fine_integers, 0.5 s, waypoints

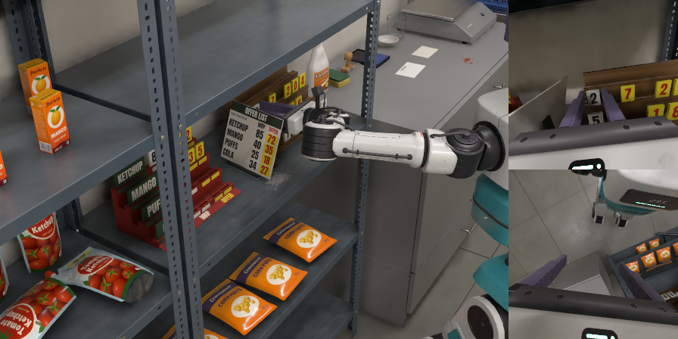R 334 -166 346, 0 0 -100, 0 100 0, 128. L 635 493 120, 83 55 -9, 55 -83 1, 40. Base. Camera -1036 1142 1040, 79 -30 -53, -37 -93 -3
33385,-16561,34628,-3,-31412,-8,12800,63537,49279,12008,-19822,-6016,-18154,3988,0,0,0

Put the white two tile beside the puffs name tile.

33380,-16558,34626,-2,-31413,-5,12800,63535,49273,13060,-19829,-6010,-18152,1988,27,-1,2
